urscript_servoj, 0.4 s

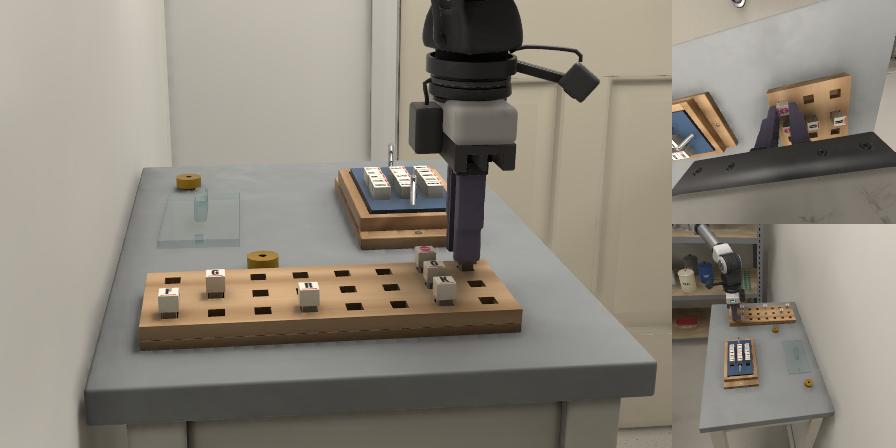R joints -47 107 99 131 83 72 -61, 587 -108 903, 0 -1 -100, 36 93 -1, 15. Torso joints 650. Base. Camera 1052 552 1168, -44 -84 -30, -88 47 0
servoj([-0.8219, 1.8599, 1.7213, 2.2862, 1.4447, 1.2617, -1.0570])
rq_move(220)
set_torso([0.650])
set_base([0.000, 0.000, 0.0000])

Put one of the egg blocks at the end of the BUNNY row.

servoj([-0.7501, 1.9151, 1.5682, 2.2834, 1.3108, 1.3461, -0.8726])
rq_move(255)
